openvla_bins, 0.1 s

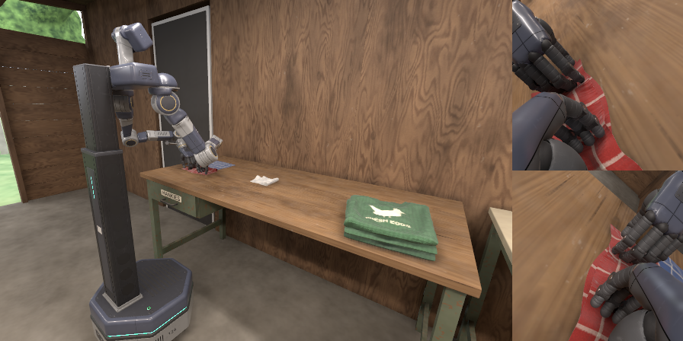R -350 8 1578, -2 96 26, -79 -18 59, 44, tips 15 16 124, 21 76 125, 4 73 125, -12 73 122, -28 74 109. L -481 -22 1677, -2 96 26, -79 -18 59, 44, tips 15 -17 124, 21 -76 125, 4 -75 125, -12 -73 121, -28 -75 109. Base. Camera 1243, 2 -96 -26

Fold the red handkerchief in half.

129 128 128 128 128 128 130 128 128 128 128 129 128 128 128 128 128 126 128 128 125 128 127 128 128 128 128 128 128 128 129 129 128 127 128 128 126 128 128 126 128 128 126 128 128 128 128
